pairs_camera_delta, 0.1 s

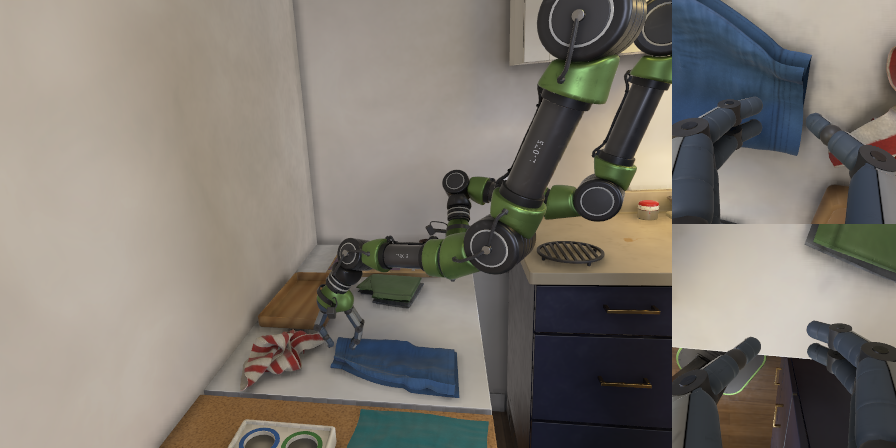R 318 130 1310, -8 94 33, 1 -33 94, 42, tips 0 -30 145, 12 29 146, -12 29 146. L 14 290 1165, 14 96 26, -97 8 24, 40, tips 0 29 145, 12 -28 147, -12 -28 146. Base. Camera 644, -9 -96 -27

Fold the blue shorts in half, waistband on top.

R: position x=+0 y=+0 z=+0 grip=+1 thumb thumb_x=+0 thumb_y=+0 thumb_z=+0 index index_x=+0 index_y=+0 index_z=+0 middle middle_x=+0 middle_y=+0 middle_z=+0 | L: position x=+1 y=+13 z=+3 grip=+1 thumb thumb_x=+0 thumb_y=+0 thumb_z=+0 index index_x=+0 index_y=+0 index_z=+1 middle middle_x=+0 middle_y=+0 middle_z=+0 | base forward=+0 left=+0 turn_left=+0.0
